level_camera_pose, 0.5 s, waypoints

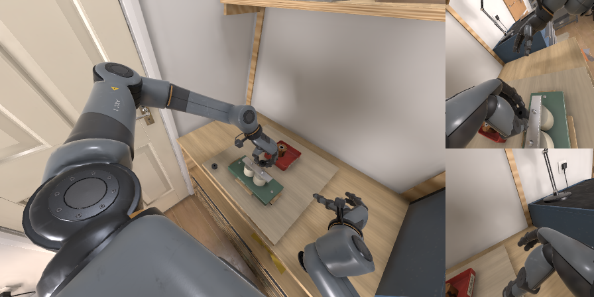R 362 467 212, 4 58 81, 100 0 -6, 85, tips 17 -4 124, 28 97 125, 6 97 124, -13 40 67. L 162 481 369, -1 100 0, -97 -1 23, 20, tips 17 -29 123, 25 -66 125, 6 -64 125, -13 -42 56. Base. Camera 636, 0 73 68, 100 0 0
R591617303504558581600500494085t500500500i500500500m500500500r500500500 L540620342499600500403499523020t500500500i500500500m500500500r500500500 B500500500

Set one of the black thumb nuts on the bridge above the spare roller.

R590617303504558581600500495085 L542621341499600500402500520005t503478492i499512497m500511496
